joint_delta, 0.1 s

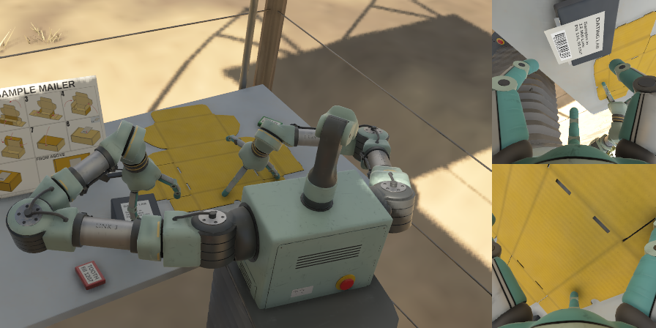R joints 75 29 -86 102 -155 91 36, 583 -86 23, 44 10 -89, -87 -19 -45, 142, tips 0 -109 127, 97 56 128, -96 56 128. L joints 78 72 -61 136 -113 102 46, 366 262 170, 17 -30 -94, 96 27 9, 116, tips 0 66 147, 57 -33 147, -57 -33 146. Torso joints 306. Base. Camera -840 597 1291, 71 -34 -62, -35 -93 12

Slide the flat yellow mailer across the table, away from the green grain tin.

R495503497508493499506500t500500500i498502500m502502501 L501499500500500501500500t500500500i500500500m499500500 B500500500
